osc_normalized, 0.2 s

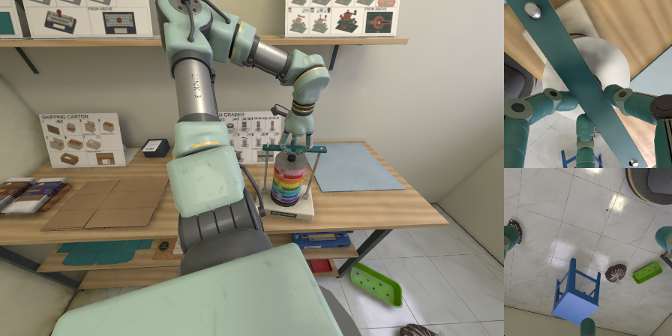R 281 -517 321, 0 0 -100, 42 91 0, 140, tips 0 -79 146, 67 39 146, -68 39 147. L 322 508 313, 8 16 -98, 43 88 18, 25, tips 0 26 147, 14 -11 143, -13 -11 143. Base. Head 74 41. Camera 46 81 646, 21 72 -66, 96 -28 0

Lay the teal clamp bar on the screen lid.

[0.000, 0.000, 0.000, 0.000, 0.000, 0.000, -0.96, 0.000, 0.000, 0.000, 0.000, 0.000, 0.000, 0.000, 0.000, 0.000, -0.007, 0.002, -0.006, 0.000, 0.000, 0.000, 0.85, 0.000, 0.000, 0.000, 0.000, 0.000, 0.000, 0.000, 0.000, 0.000, 0.000, 0.000, 0.000, 0.000, 0.000]
